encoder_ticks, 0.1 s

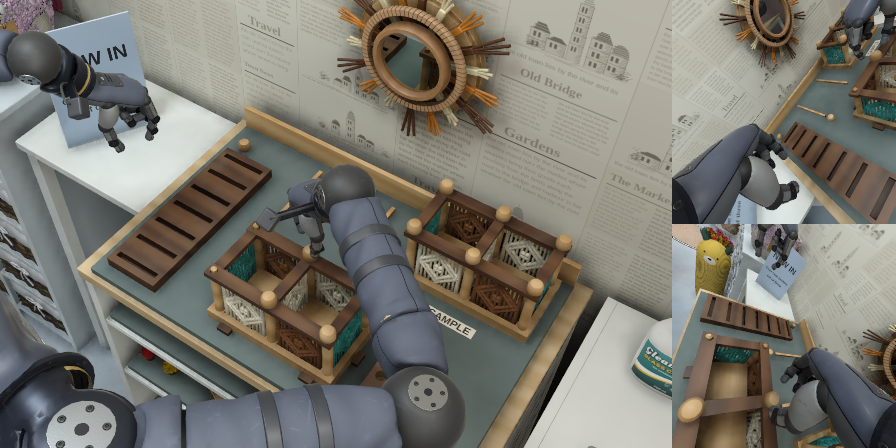R joints 83 39 -85 99 89 -56 -8, 537 -62 972, 0 -2 -100, 40 92 -2, 22, tips 15 21 125, 16 72 126, 6 43 74, -10 40 66, -22 39 59. L joints 97 75 -94 129 68 -63 45, 468 258 1017, 0 0 -100, -97 26 0, 21, tips 15 -22 125, 15 -72 126, 6 -43 74, -10 -40 66, -21 -39 60. Torso joints 691. Base. Camera -23 -618 1931, 48 43 -76, 68 -74 1
2995,2493,1082,3180,3060,1412,1962,22,15,21,125,16,72,126,6,43,74,-10,40,66,-22,39,59,3156,2904,981,3519,2827,1328,2556,21,15,-22,125,15,-72,126,6,-43,74,-10,-40,66,-21,-39,60,691,0,0,2048

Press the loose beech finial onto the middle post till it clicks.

2991,2464,1088,3152,3060,1419,1962,22,15,20,125,15,72,126,6,44,74,-10,40,65,-22,39,59,3156,2903,981,3519,2827,1328,2556,21,15,-21,125,15,-72,126,6,-44,74,-10,-40,66,-21,-39,60,691,0,0,2048
